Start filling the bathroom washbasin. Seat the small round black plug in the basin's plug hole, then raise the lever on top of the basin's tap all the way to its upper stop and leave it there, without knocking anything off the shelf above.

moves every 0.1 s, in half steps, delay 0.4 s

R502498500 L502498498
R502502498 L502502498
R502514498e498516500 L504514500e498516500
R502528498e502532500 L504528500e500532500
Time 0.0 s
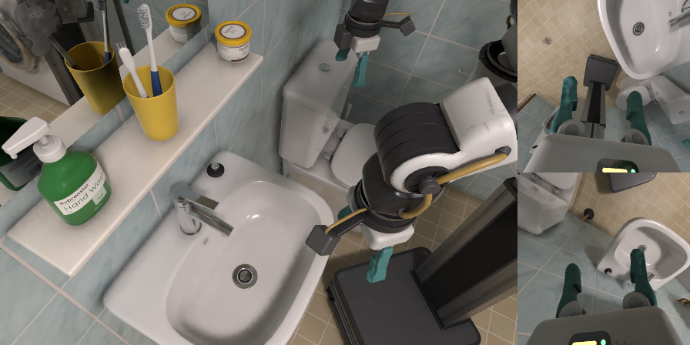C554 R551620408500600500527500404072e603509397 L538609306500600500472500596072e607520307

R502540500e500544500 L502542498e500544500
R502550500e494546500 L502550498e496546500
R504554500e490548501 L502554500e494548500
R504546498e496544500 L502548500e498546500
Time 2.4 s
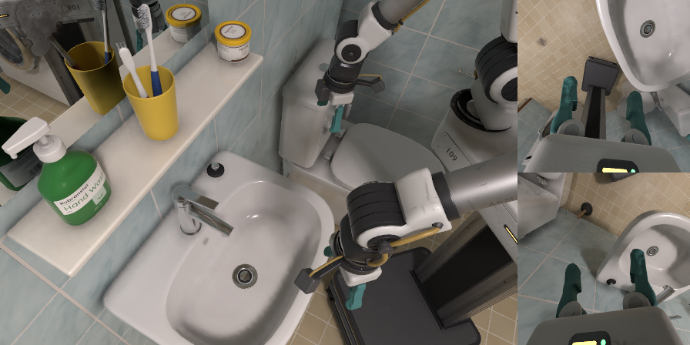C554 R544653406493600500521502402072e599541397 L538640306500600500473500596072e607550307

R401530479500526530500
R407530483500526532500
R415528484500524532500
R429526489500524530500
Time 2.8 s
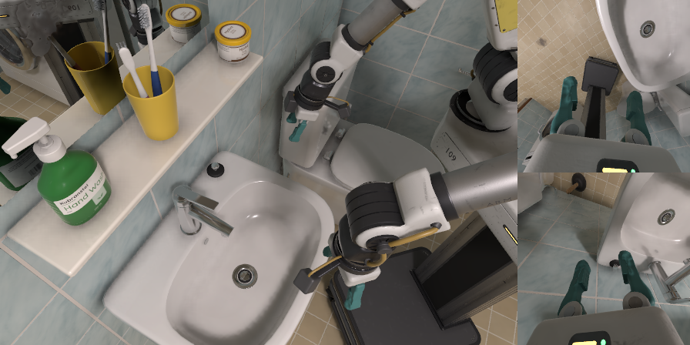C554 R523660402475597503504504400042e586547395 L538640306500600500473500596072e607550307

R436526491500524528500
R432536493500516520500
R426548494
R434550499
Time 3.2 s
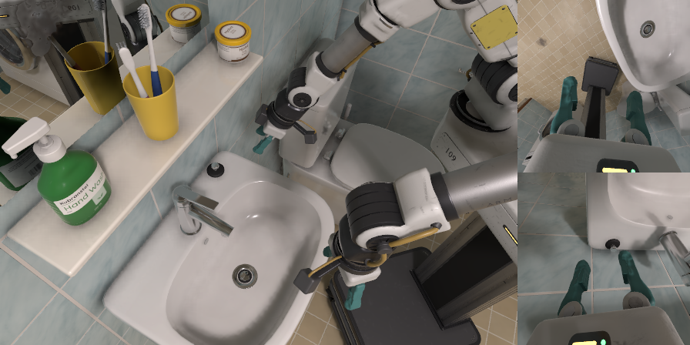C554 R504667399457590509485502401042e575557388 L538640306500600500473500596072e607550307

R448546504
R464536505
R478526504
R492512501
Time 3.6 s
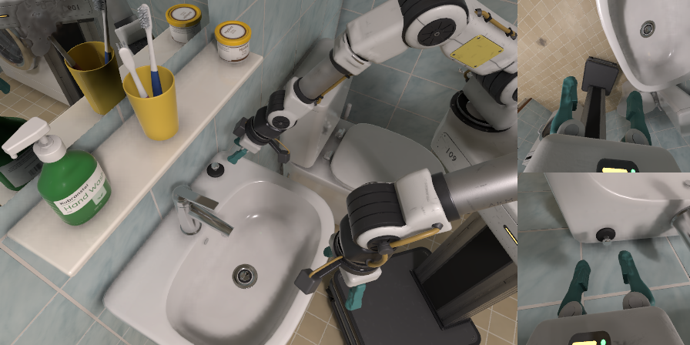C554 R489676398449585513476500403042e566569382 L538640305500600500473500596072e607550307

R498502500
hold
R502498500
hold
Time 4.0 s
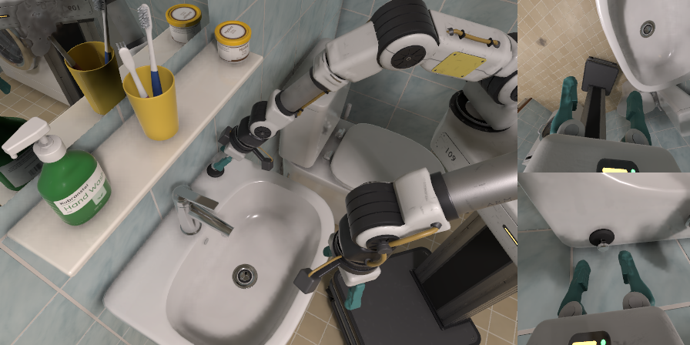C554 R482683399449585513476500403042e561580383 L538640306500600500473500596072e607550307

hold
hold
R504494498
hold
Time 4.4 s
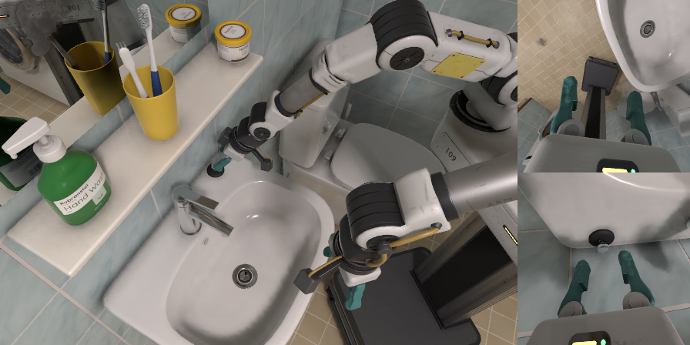C554 R481684399448585513476500403042e560581383 L538640306500600500473500596072e607550307

hold
hold
R494516504
R484530505
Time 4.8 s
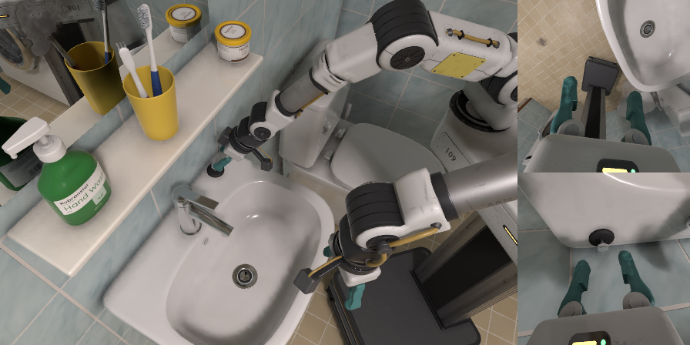C554 R481683398448585513476500403042e560581383 L538640306500600500473500596072e607550307

R480534504
R482532505
R488524505
R494514504
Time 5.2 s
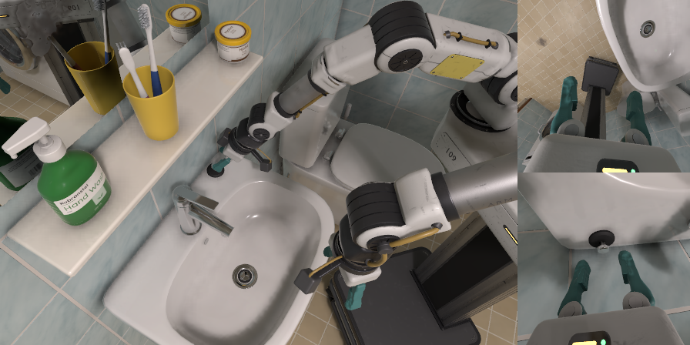C554 R480685399448585513476500403042e560582383 L538640306500600500473500596072e607550307

R498506500
hold
hold
R502496500
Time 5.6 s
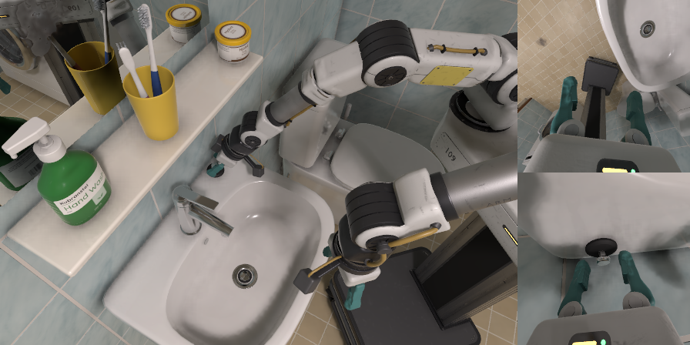C554 R476692400449585513476500403042e557591384 L538640306500600500473500596072e607550307

hold
R502498500500500500460
R502498498500500500460
R502498500500500500460
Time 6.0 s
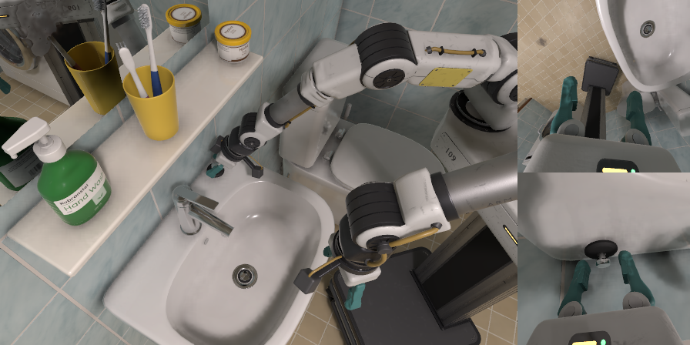C554 R476693400448585513476500403042e557592384 L538640306500600500473500596072e607550307

hold
hold
R504496498500500500477
hold
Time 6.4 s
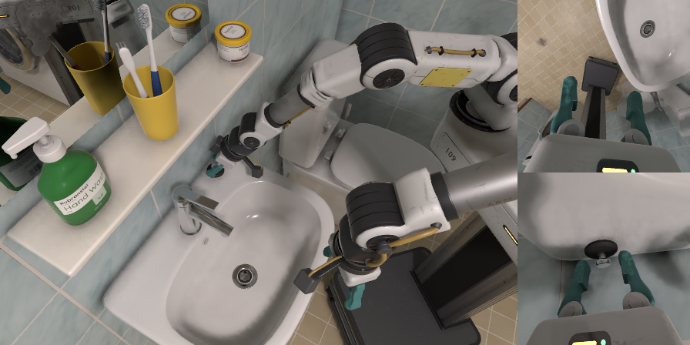C554 R476693400448585513476500403042e557592384 L538640306500600500473500596072e607550307

hold
R507486490
R516466477
R525460466500492500500
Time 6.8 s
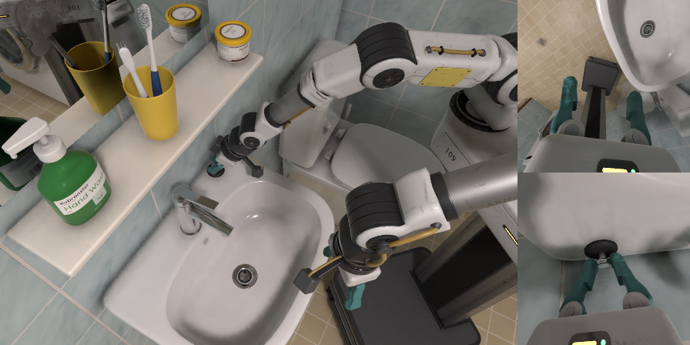C554 R476693400449585513476500403018e557592384 L538640306500600500473500596072e607550307

R527474464500480500500
R529492458500470500500
R534502450500464500500
R536502443498462500500
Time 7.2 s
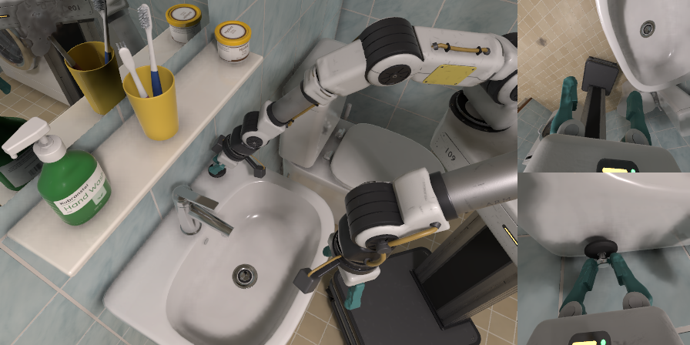C554 R478689397448585513476500403018e558589383 L538640306500600500473500596072e607550307

R539502439498462500500
R541504439500462500500
R541504439500462500500
R541506439500460500500
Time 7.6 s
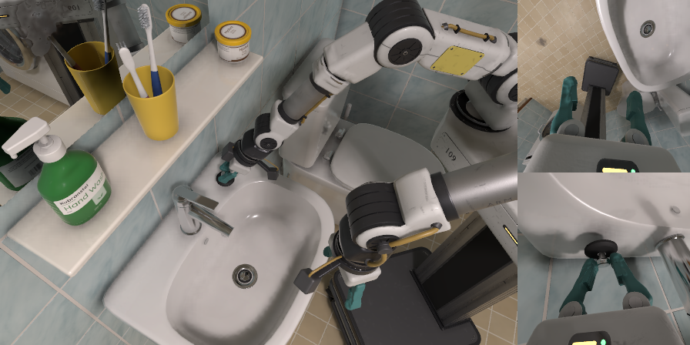C554 R484687387447585501498501400018e560581386 L538640306500600500473500596072e607550307

R539506441500462500500
R534508444500462500500
R530512448498462498500
R526516452498462498500
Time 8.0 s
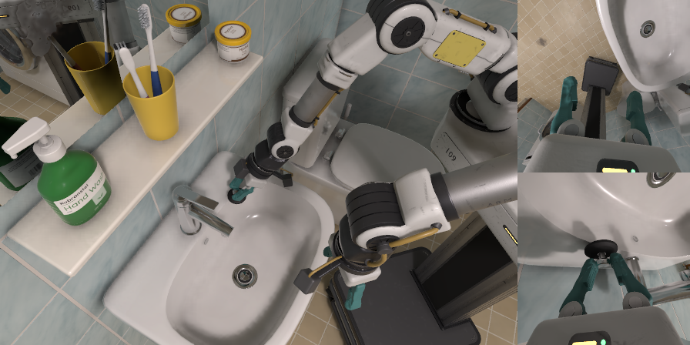C554 R492688375448585487525501403018e561578391 L538640306500600500473500596072e607550307

R521518455500462500500
R518528449500470500500
R513548435500482500500
R505564428 L502498498
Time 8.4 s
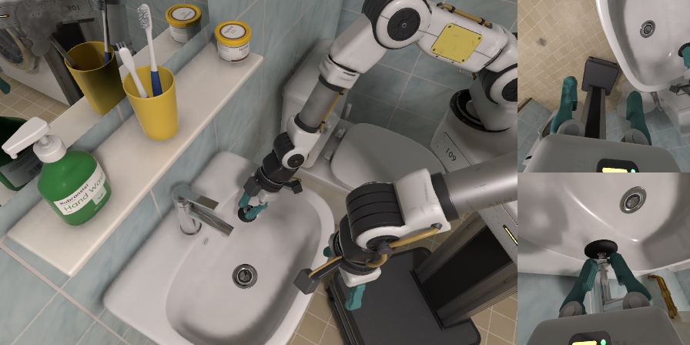C554 R499691363454585473551500414018e560580395 L538640306500600500473500596072e607550307

R495574433
R488572445
R485564459
R486548473
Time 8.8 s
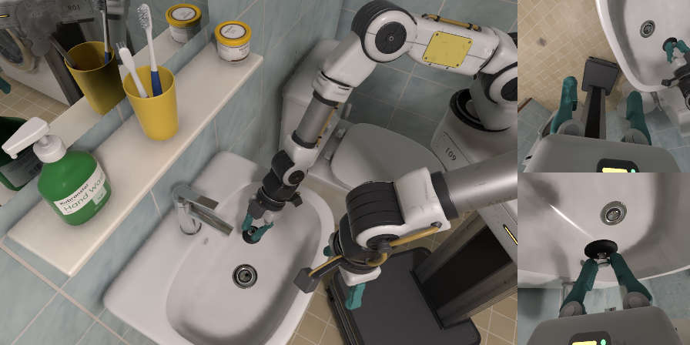C554 R501699351460585465566500425018e557588396 L538640306500600500473500596072e607550307

R489534481
R495520490
R498508494
hold
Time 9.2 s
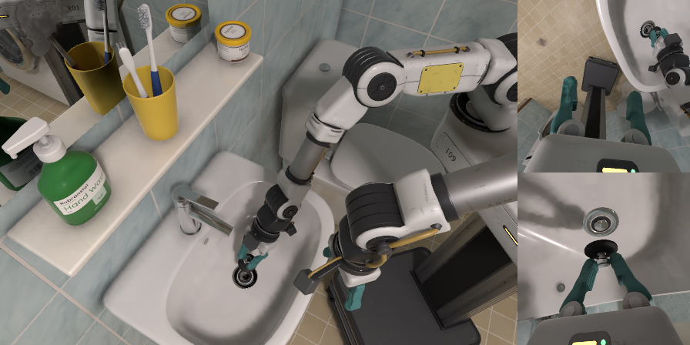C554 R498714341461585466566500425018e556603385 L538640305500600500473500596072e607550307

hold
hold
R502514500
R504530500
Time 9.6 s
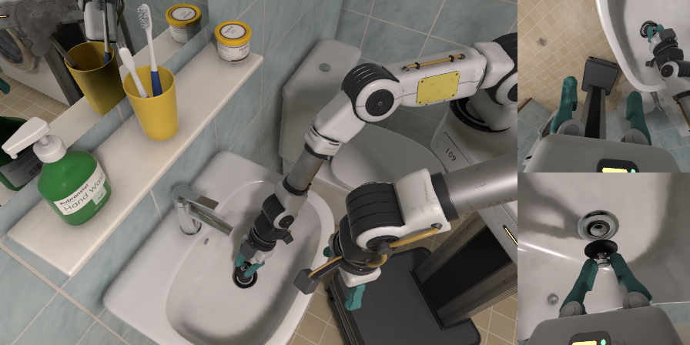C554 R497718339460585466566500425018e556611383 L538640305500600500473500596072e607550307

R504534498
R504528498
R504524500
R502522502
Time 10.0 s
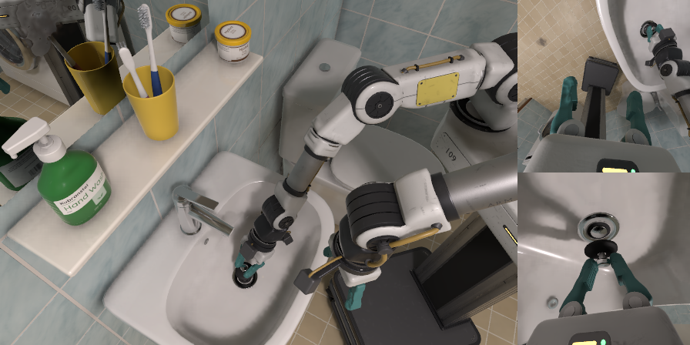C554 R497720338460585466566500425018e557612383 L538640305500600500473500596072e607550307

R502520502
R504518500
R504516500500500500500
hold
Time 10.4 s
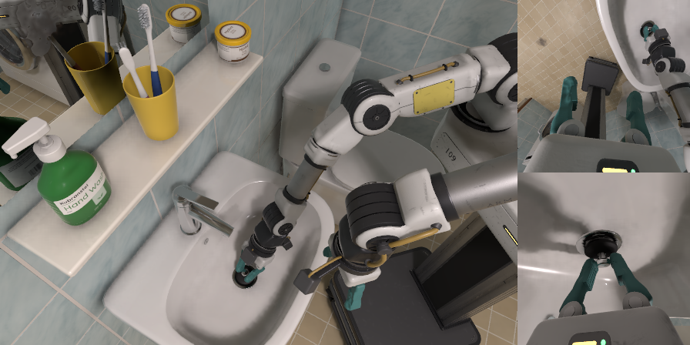C554 R497727338460585466566500425018e558619382 L538640305500600500473500596072e607550307

R504510500
R504504500
R504502500
hold
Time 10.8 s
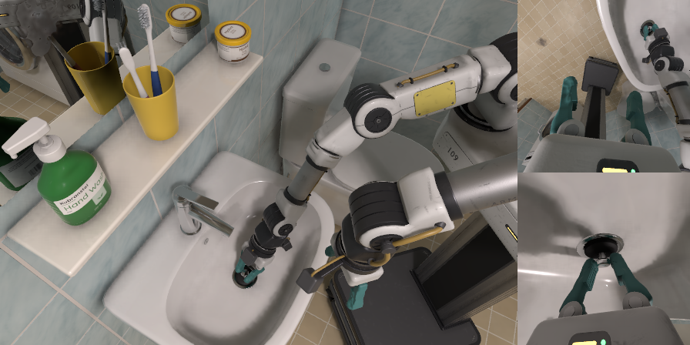C554 R497728338459584465566501425018e559622383 L538640306500600500473500596072e607550307

hold
hold
hold
R504498500
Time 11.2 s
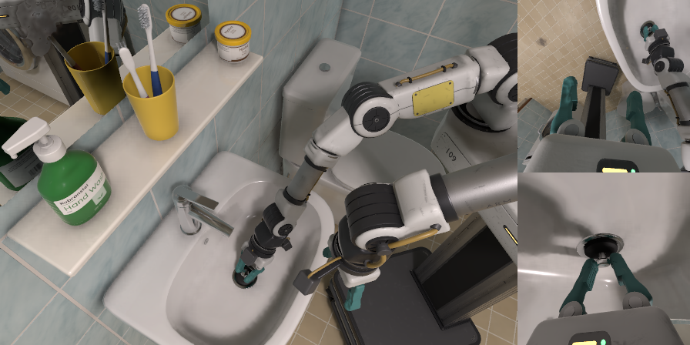C554 R497728338459584465566501425018e558621383 L538640305500600500472500596072e607550307

R504494500
hold
hold
hold
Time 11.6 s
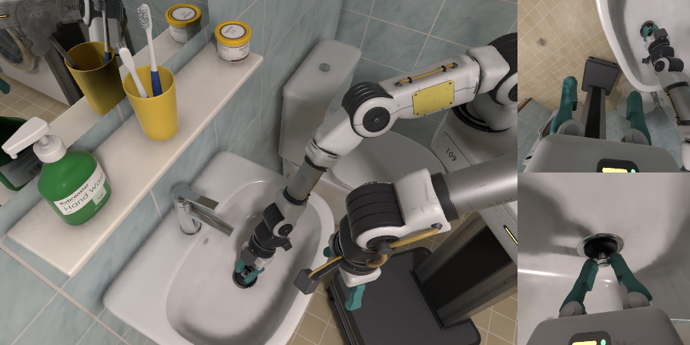C554 R497728338459585465566501425018e558621383 L538640305500600500473500596072e607550307

R504494500500500500515
hold
hold
hold
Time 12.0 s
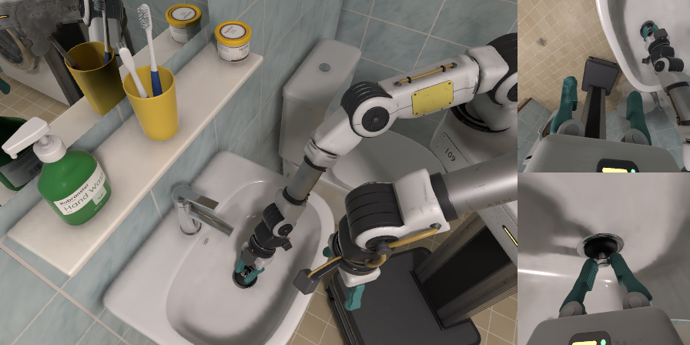C554 R497728338460585465566500425018e558621383 L538640305500600500473500596072e607550307

hold
R502498500
R502482502
R506454504
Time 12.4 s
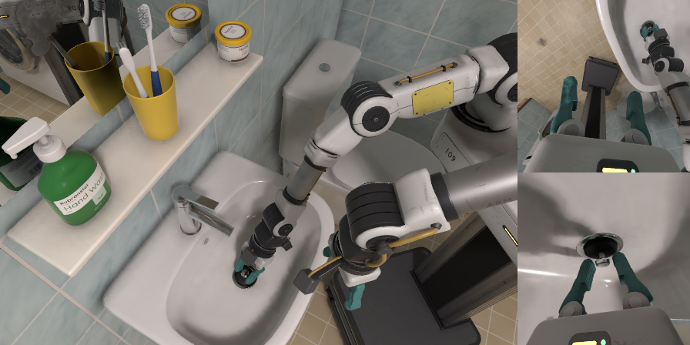C554 R497727338460585465566500425033e558620383 L538640305500600500473500596072e607550307

R509432509498500502500
R513420513495502508500
R513418517491506515500
R510420521484508523500
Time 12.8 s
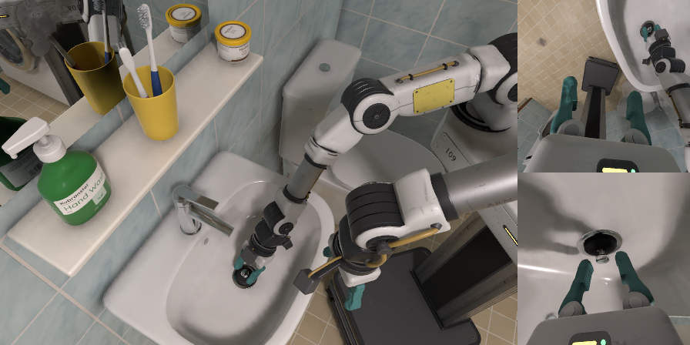C554 R498725339460585465566500425033e558619383 L538640305500600500473500596072e607550307

R510422523480510527500e500448548
R510420523480510529500
R506420523480510531500
R500422520480510531500
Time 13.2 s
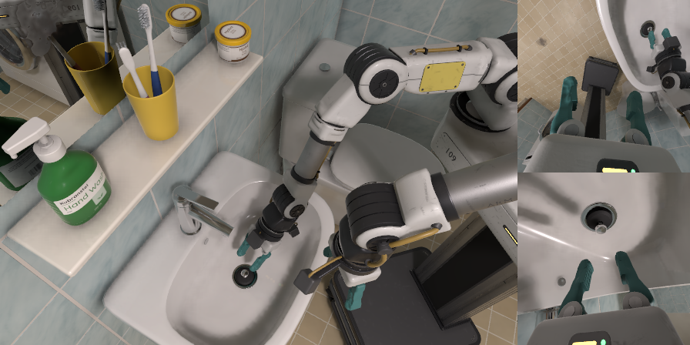C554 R500709342452580463563502423033e556602385 L538640305500600500473500596072e607550307

R493424518480510531500
R485424517480510533500
R477422516480510533500
R471422514480510531500
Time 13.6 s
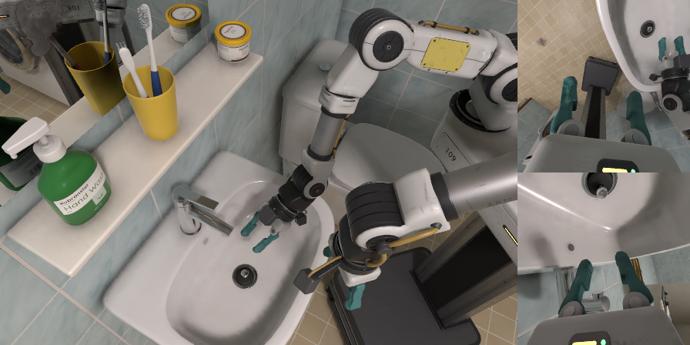C554 R501693347435562457557503418033e557590394 L538640306500600500473500596072e607550307

R467426512480510529500
R467438510482508527500
R471450508486508521500
R478462504489506515500
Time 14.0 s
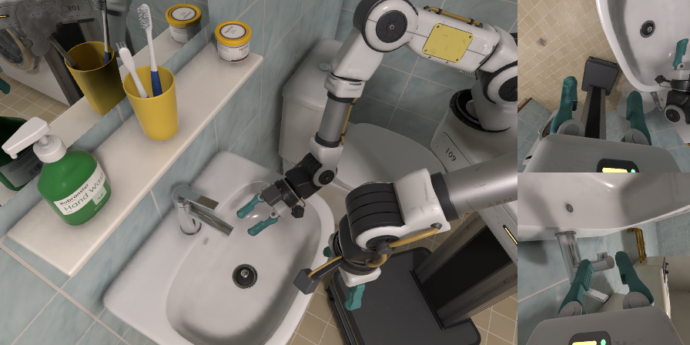C554 R497677350420540455550503414033e558585400 L538640306500600500473500596072e607550307

R486474503493504512500
hold
hold
hold
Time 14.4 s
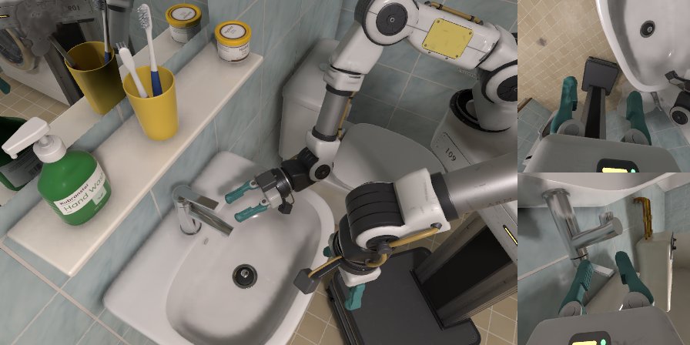C554 R491665352413522456545500411033e559584403 L538640306500600500473500596072e607550307

R487498491500500500467
R471498484
R463498481
R463496481
